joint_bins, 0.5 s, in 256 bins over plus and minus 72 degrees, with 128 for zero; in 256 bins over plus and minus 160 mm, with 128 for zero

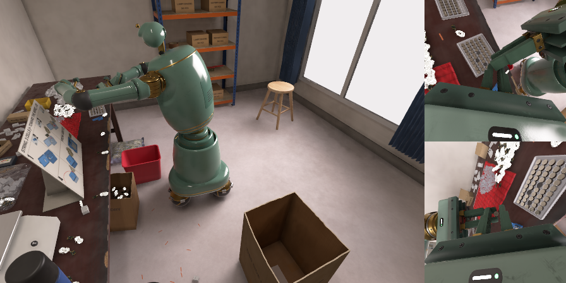R joints 94 4 -84 99 44 -79 -36, 602 161 835, 71 50 -50, 1 -71 -71, 19. L joints 113 53 -97 90 -69 72 -85, 603 184 828, 0 -69 -72, -100 0 0, 11. Torso joints 123. Base. Camera -431 1236 1450, 20 -78 -59, -97 -24 0

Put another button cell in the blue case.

131 138 132 139 135 124 127 43 129 130 128 127 128 131 125 21 128 128 128 128
